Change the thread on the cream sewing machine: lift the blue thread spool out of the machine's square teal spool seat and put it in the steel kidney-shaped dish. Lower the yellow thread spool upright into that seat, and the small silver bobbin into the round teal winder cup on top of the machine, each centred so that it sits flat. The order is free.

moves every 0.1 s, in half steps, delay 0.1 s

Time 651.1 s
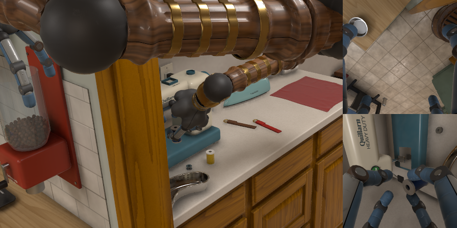C525 R488682607452564560474555420046t500468679i533500679m500533679r467500679e609622618 L409587482500600500572500570196t500610679i610500679m500390679r390500679e473540402

R499592470500502500500
R503582481i496503498
R503568492m503496499
R503548497
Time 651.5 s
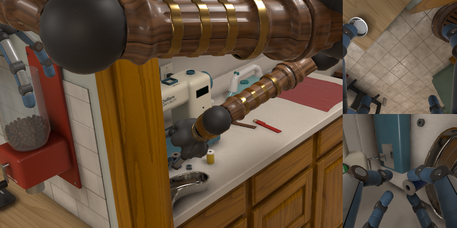C525 R487702601453564561473555421046t500468679i533500679m500534678r467500679e607629609 L409587482500600500572500570196t500610679i610500679m500390679r390500679e473540402

R504530498e493506490
R504512500e492498497
Ri496504499
Rm503495498
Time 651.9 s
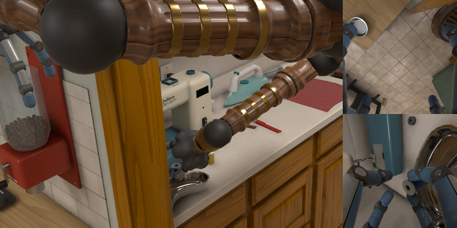C525 R487708601453564561473555421047t500468679i533500679m500534679r467500679e607630608 L409587482500600500572500570196t500610679i610500679m500390679r390500679e473540402

hold
hold
hold
R498508505499500503500
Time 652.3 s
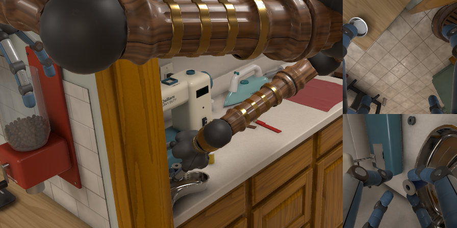C525 R487708601453564560473555421046t500468679i533500679m500533679r467500679e607630609 L409587482500600500572500570196t500610679i610500679m500390679r390500679e473540402

R493520508500500504500
R494528507i495503498
R497534503499500503500m503494499
R500536500
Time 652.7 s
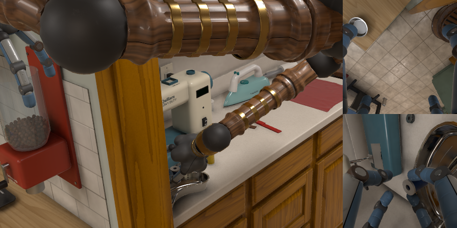C525 R485713603452563560472554421046t500468679i533500679m500533679r467500679e606632606 L409587482500600500572500570196t500610679i610500679m500390679r390500679e473540402

R504534498
R504526500
R504518500i494503498m503495498
R504514500
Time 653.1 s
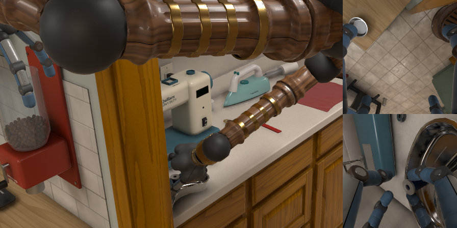C525 R485720603452563560471554421046t500468679i533500679m500533680r467500679e606635603 L409587482500600500572500570196t500610679i610500679m500390679r390500679e473540402

R504510498
R502504499m503495497
hold
R504498500
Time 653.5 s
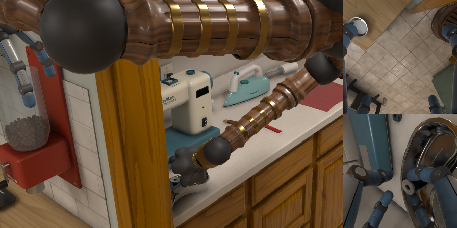C525 R485722602451563560471553420045t500468679i533500679m500532679r467500679e605635602 L409587482500600500572500570196t500610679i610500679m500390679r390500679e473540402

R504498500
hold
Rt500497499i497504497m503498498r498500500
R503496501t500495500i500504498m503501499r495500501
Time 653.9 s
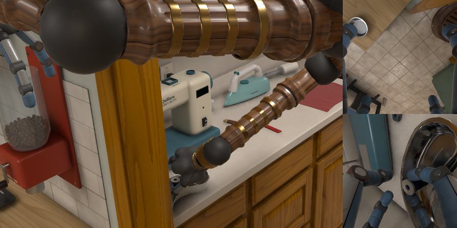C525 R485722602451564560471553420047t500467679i533500679m500533678r467500679e606635602 L409587482500600500572500570196t500610679i610500679m500390679r390500679e473540402

R503494501i501504498m503502499r496500500
R501494502i501503499m503502499r497500500
R501494502t500498500i502502499m502502499r498500500
Rt500497500i504501500m502503500r497500500
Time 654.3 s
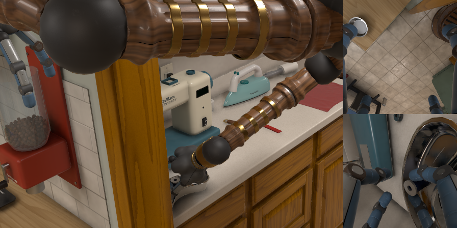C525 R485721603451564560472553420055t500462679i536502678m502537678r462500679e605635602 L409587482500600500572500570196t500610679i610500679m500390679r390500679e473540402

Ri504500500m501503500
Ri503500500m500503500
R504496500i502498501m498502501
R504482500m497501501
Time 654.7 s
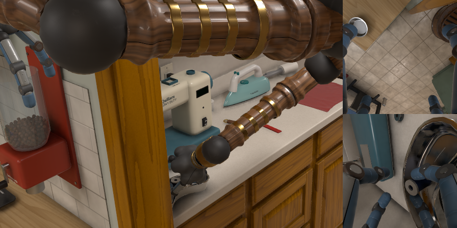C525 R485721603451564560471553420061t500460679i540502678m502540678r460500679e606635603 L409587482500600500572500570196t500610679i610500679m500390679r390500679e473540402

R504466500i500498501m498500501
R510454502e500482520
R517450508
R530462522502504499500
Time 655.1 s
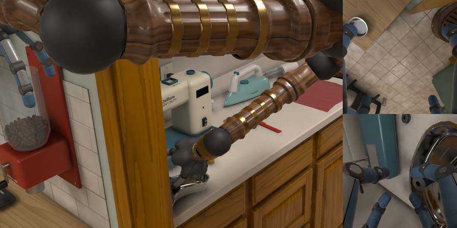C525 R486712604451563560472553420061t500460679i540500679m500541679r460500679e608632608 L409587482500600500572500570196t500610679i610500679m500390679r390500679e473540402

R543480533502506499500
R558490546500508500500
R572496557500508500500e555498534
R581500562499508498500e560496536
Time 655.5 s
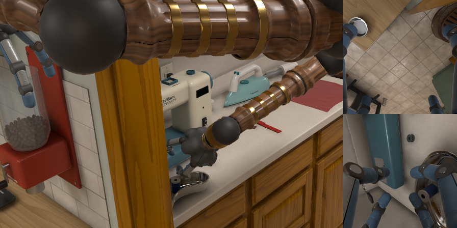C525 R499710613455564563468554422061t500460679i540500679m500541679r460500679e619632615 L409587482500600500572500570196t500610679i610500679m500390679r390500679e473540402

R583500566501510497500e562496531
R579504567501510497500e560496526
R574508565500510500500e556496523
R561518558500510500500
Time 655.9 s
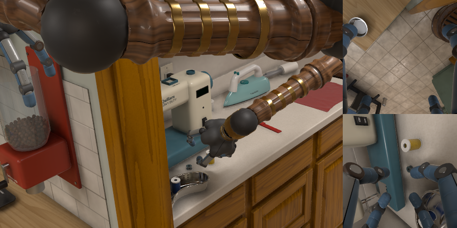C525 R516711628460564566463554424061t500460679i540500679m500541679r460500679e635631622 L409587482500600500572500570196t500610679i610500679m500390679r390500679e473540402

R546524547
R528522533499504498500
R517516523
R509508511500502500500
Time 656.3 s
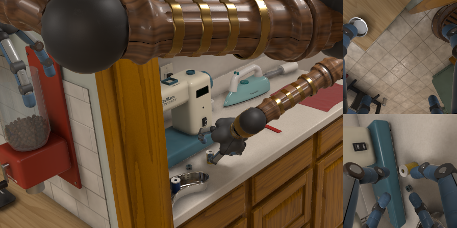C525 R523716636462564567461554426061t500460679i540500679m500541679r460500679e640631623 L409587482500600500572500570196t500610679i610500679m500390679r390500679e473540402

hold
hold
R498506510t500498500i501500500m500501500r498500500
R493516519
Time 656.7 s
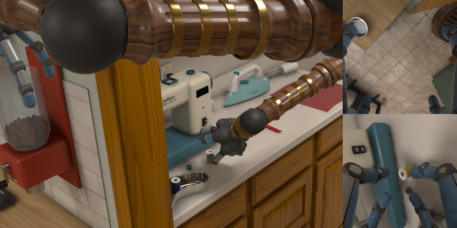C525 R523717638463564567460554426062t500460679i540500679m500541679r460500679e640631622 L409587482500600500572500570196t500610679i610500679m500390679r390500679e473540402

R489520525
R486520528i501500500
R486518528
R488512527t500503500i498500500m500498500r502500500
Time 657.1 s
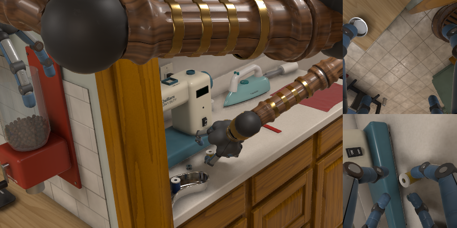C525 R519722644463564567460554426064t500458679i542500679m500541679r458500679e637632621 L409587482500600500572500570196t500610679i610500679m500390679r390500679e473540402

R491508524t500504499i495500499m500495499r505500499
R495506518t500502500i498500500m500498500r502500500
R498502510
hold
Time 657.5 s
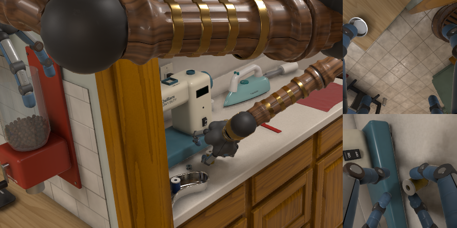C525 R517723648463564567460554426058t500461679i539500679m500539679r461500679e635631621 L409587482500600500572500570196t500610679i610500679m500390679r390500679e473540402

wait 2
Rt500505500i496500500m500495500r505500500
R504498498502500499500
Rt500505500i495500500m500495500r505500500
Rt500502499i497500499m500497499r503500499
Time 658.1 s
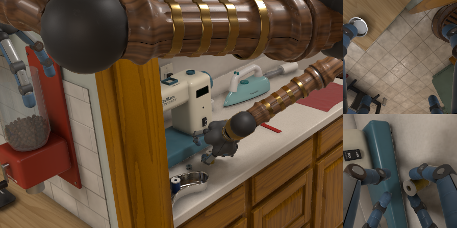C525 R517723648463564567461555426050t500465679i536500679m500535679r465500679e635631621 L409587482500600500572500570196t500610679i610500679m500390679r390500679e473540402

Rt500505498i494500498m500494498r506500498
hold
Rm500495498
Rr502500499
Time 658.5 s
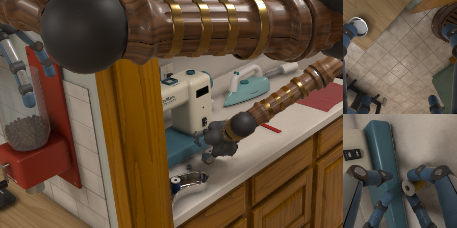C525 R517723648463564567461555426042t500470677i532499678m499531678r470500677e635631621 L409587482500600500572500570196t500610679i610500679m500390679r390500679e473540402

Rt500497502i501501501m501502501r497500502
R503498501m502502502r496500502
R503488501i501502501m502502501
R503474501t500499500m502501501
